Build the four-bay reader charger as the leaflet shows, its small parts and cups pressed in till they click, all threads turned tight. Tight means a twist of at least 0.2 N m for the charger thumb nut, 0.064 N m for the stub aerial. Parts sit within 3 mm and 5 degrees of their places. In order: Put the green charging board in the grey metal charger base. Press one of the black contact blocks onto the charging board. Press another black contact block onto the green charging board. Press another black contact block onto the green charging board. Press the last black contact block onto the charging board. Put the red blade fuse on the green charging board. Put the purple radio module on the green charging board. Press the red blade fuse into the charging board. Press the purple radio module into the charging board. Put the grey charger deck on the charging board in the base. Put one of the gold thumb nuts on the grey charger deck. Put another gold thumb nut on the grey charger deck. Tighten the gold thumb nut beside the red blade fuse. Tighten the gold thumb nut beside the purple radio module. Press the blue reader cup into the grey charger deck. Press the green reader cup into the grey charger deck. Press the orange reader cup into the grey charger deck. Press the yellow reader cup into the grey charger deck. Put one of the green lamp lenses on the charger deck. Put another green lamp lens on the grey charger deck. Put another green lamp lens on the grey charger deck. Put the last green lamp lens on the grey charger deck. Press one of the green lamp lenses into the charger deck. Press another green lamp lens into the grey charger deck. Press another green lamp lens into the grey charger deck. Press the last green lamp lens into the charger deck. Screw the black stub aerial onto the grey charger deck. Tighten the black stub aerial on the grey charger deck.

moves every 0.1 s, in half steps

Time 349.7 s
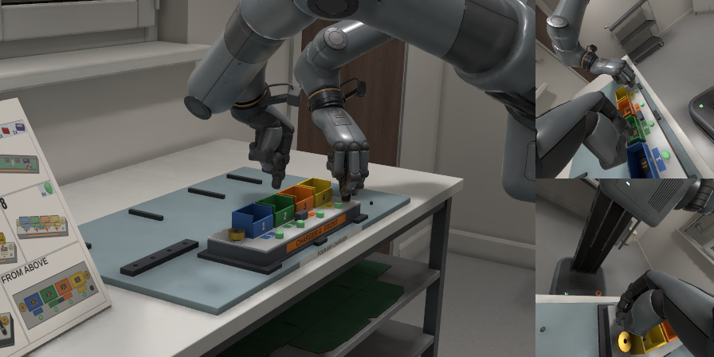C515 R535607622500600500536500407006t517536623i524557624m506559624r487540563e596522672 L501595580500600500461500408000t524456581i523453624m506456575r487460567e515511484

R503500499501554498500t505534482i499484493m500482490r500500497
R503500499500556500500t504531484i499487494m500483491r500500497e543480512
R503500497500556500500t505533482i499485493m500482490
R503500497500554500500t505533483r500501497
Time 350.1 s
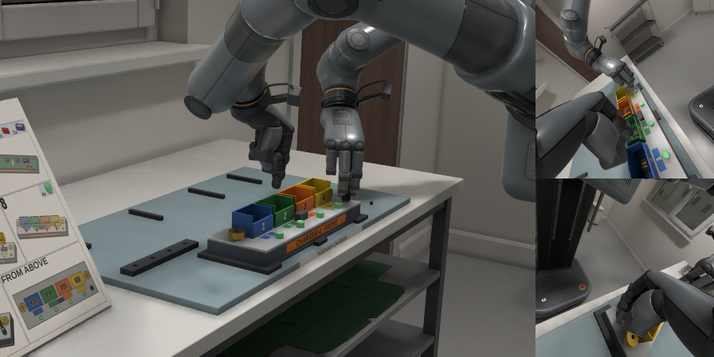C515 R535607622500600499494499400005t517537622i524557623m506559624r487540559e605518675 L501595580500600500461500408000t524456581i523453624m506456575r487460567e515511484

R503500497500552500500i499486494m500482491
R503500499503552499500t505532484e529468496
R503500497501546498500t504531484i499487494r500501499
R503500499501534498500
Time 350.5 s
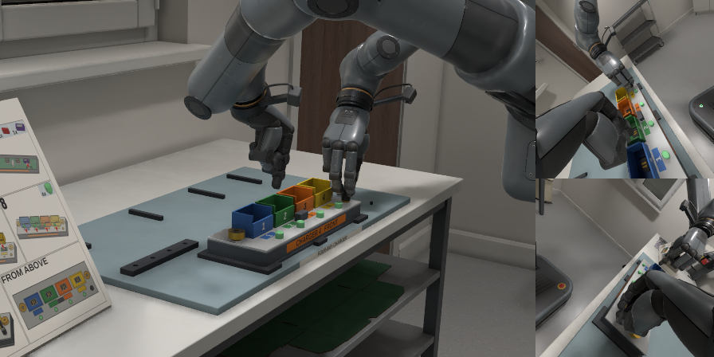C515 R535607621500600500457500410005t517536622i524557623m506559624r487541557e612513674 L501595580500600500461500408000t524456581i523453624m506456575r487460567e515511484

R503500499501518498500t504530485m500483491r500501499
Rt505529486i499488495
hold
hold
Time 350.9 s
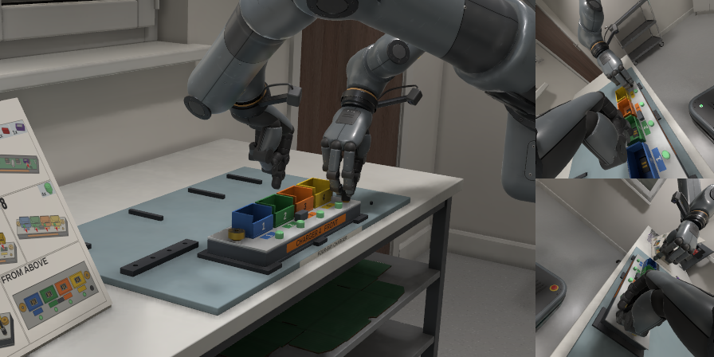C515 R535607621500600499450499414005t516537622i524557623m506559624r486542556e613511674 L501595580500600500461500408000t524456581i523453624m506456575r487460567e515511484

Rt502516494i500494498m500491496
R503498499502494501500t499500500i500499500m500499500
R502498501502464501500t500499500i500501500m500501500e485520505
R501496503501430498500t500499500i500501500m500502500
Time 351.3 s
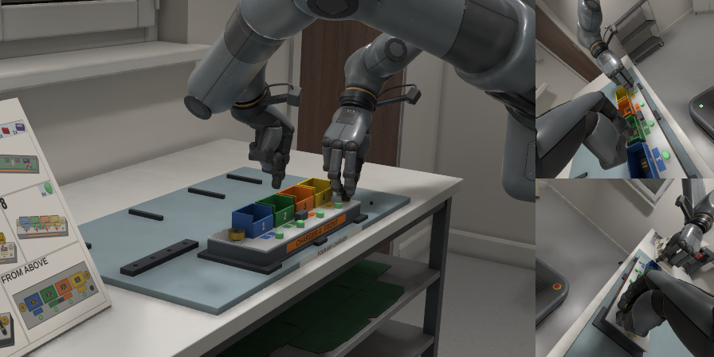C515 R535607621500600500459500409009t516535623i525559624m506561625r486542556e611513674 L501595580499600500461500408000t524456581i523453624m506456575r487460567e515511484

R499496504501404498500t500499499i500502499m500502499e441546499
R497498503498392499500t500498500i500502500m500502500
R496498500498398499500t500495500i501506500m500503499r500499504e423528477
R498498499500414500500t501495501m500503500r500499505
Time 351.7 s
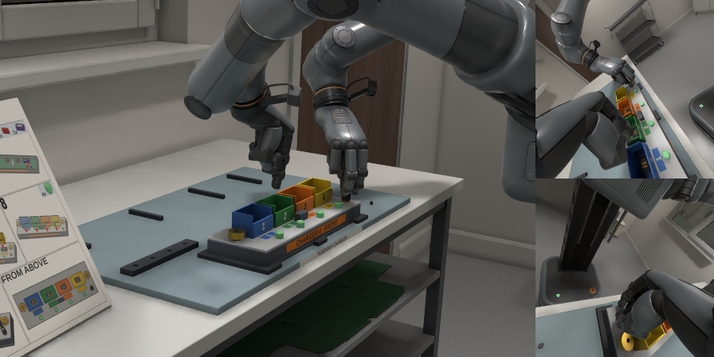C515 R535606622500600499533499405015t516532623i525562624m506564624r487542557e597522672 L501595580499600500461500408000t524456581i523453624m506456575r487460567e515511484

R498500499500450500500i500503501m500501500r500499505
R499502502500484500500r500499506
Rr500499505
hold
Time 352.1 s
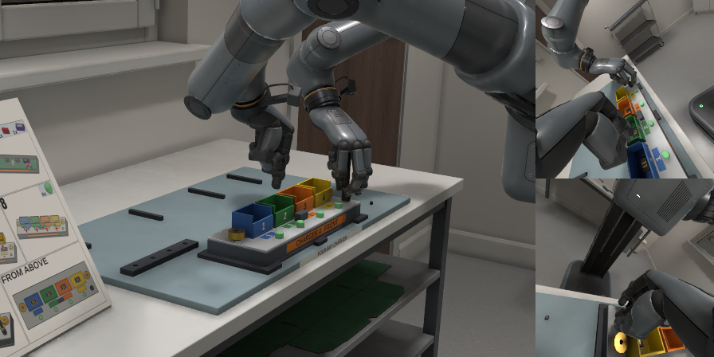C515 R535606622500600499553499415020t517529623i525565625m506565624r487540565e592523670 L501595580499600500461500408000t524456581i523453624m506456575r487460567e515511484

Rt500502500i500497500m500498500r500500502
Rt500504500i500495500m500496500
R500502500t500504500i500495500m500496500
Rt500504500i500495500m500496500
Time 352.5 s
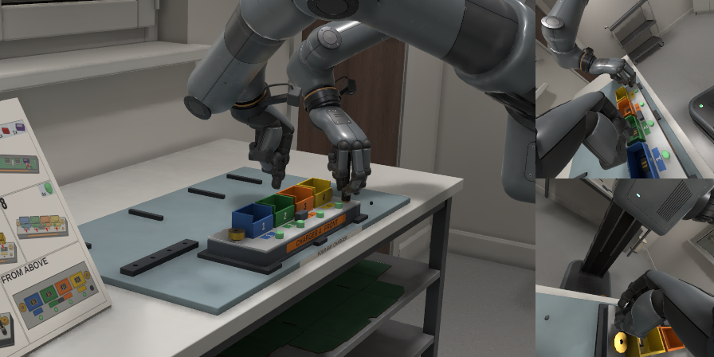C515 R535606622500600500552499415013t517532623i525561625m506562624r487540567e592523670 L501595580499600500461500408000t524456581i523453624m506456575r487460567e515511484

R500502500t500504500m500496500
R500502500t500504500m500501500
R500504500500502500500t501513496i499493497m500494497r500500499
R500504500500512500500t503526488i499486494m500487493r500500497
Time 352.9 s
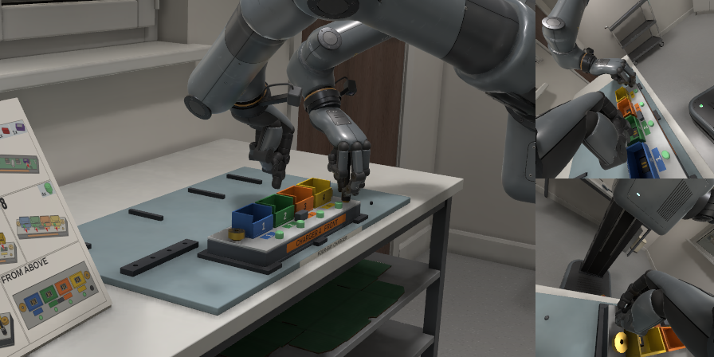C515 R535607622500600500552499414008t517535624i524558625m506561624r487540566e592524670 L501595580499600500461500408000t524456581i523453624m506456575r487460567e515511484

R502502501500526500500t504533483i499482492m500483492
R503500499500542500500t505533483m500484492r500500497e530486511
R503500499500552500500t504526488i499486494m500486494r500500497
R503500499500554500500t503523490i499488495m500488494r500500497
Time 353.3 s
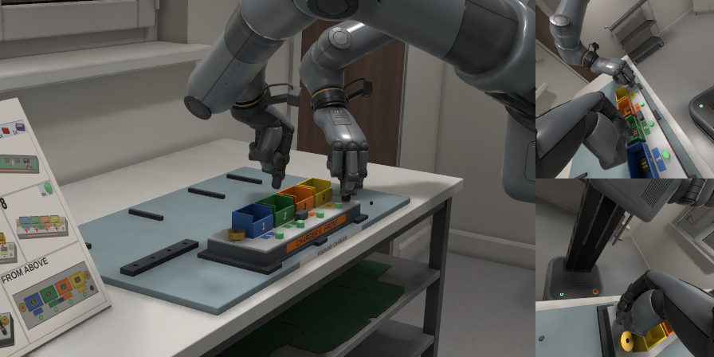C515 R535607622500600499525499403005t517537623i524557624m506560624r487540562e598521673 L501595580500600500461500408000t524456581i523453624m506456575r487460567e515511484

R503500499500554500500t503522491i499489496m500488495r500500497
R501500498501554498500t504524489i499488495m500487494r500500497e538480508
R503500499501554498500t504526488i499487495m500486494
R503500497500554500500t504527487i499485494m500485493r500501498
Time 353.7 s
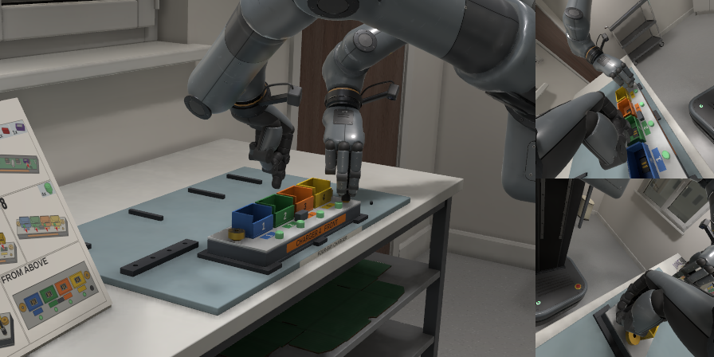C515 R535607622501600500484500401005t517537623i524557624m506560624r487540559e607518675 L501595580500600500461500408000t524456581i523453624m506456575r487460567e515511484

R503500499502554501500t504524489i499487495m500487494e531468497
R503500499502546501500t504526487i499487494m500486493r500501499
R503500499500534500500t504526488r500501499
R503500499501518498500t504525488r500501499
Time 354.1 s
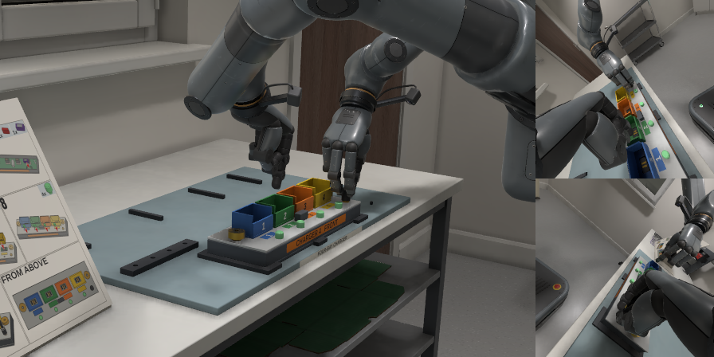C515 R535607621500600499452499412005t516536622i524556624m506560624r487542557e613512674 L501595580500600500461500408000t524456581i523453624m506456575r487460567e515511484

R502500501t505528487i499486494r500501499
Rt505529486m500485493
Rt505530485m500484492
R502500501500500500500t504523490i499489495m500488494
Rt501508498i500496499m500496499
